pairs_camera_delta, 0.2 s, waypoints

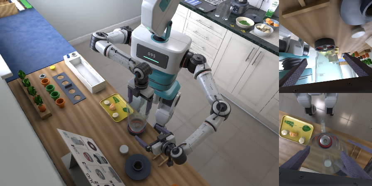R -4 73 1092, -7 67 74, 77 51 -38, 107. L 45 219 1123, -50 -24 83, -84 36 -40, 128. Base. Camera 1939, 7 -66 -75

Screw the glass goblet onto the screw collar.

R: position x=+0 y=-2 z=-2 rotation rx=+0.1 ry=+0.0 rz=+0.0 grip=+9 | L: position x=+0 y=+0 z=+0 | base forward=+0 left=+0 turn_left=+0.0
